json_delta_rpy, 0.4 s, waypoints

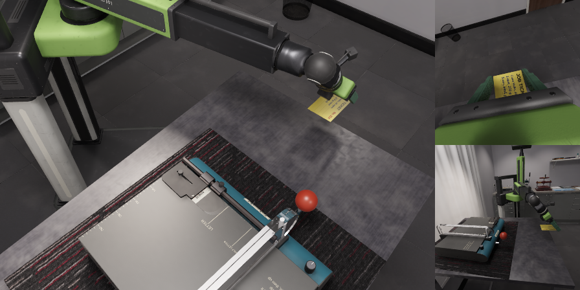R 820 -328 109, 47 47 -75, 70 -71 0, 76. Camera 439 -1163 909, 2 63 -77, 100 -4 -1

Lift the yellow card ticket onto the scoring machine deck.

{"arm": {"position": {"x": -92.0, "y": -111.7, "z": 43.9}, "rotation": {"roll": 9.5, "pitch": -9.3, "yaw": -26.3}, "grip": 0.67}}
